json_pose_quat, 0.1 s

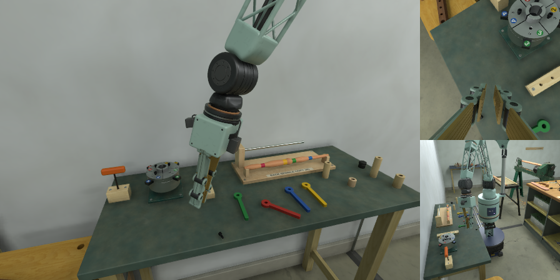R 648 -367 951, 28 -4 -96, -61 -78 -15, 19. Base. Camera 699 93 1325, -17 -90 -40, -98 21 -4
{"arm": {"position": [0.648, -0.367, 0.951], "rotation": [0.029, -0.932, 0.334, -0.140], "gripper": 0.019}, "base": [0.000, 0.000, 0.000]}

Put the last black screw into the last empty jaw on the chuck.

{"arm": {"position": [0.637, -0.352, 0.942], "rotation": [0.027, -0.907, 0.408, -0.099]}}
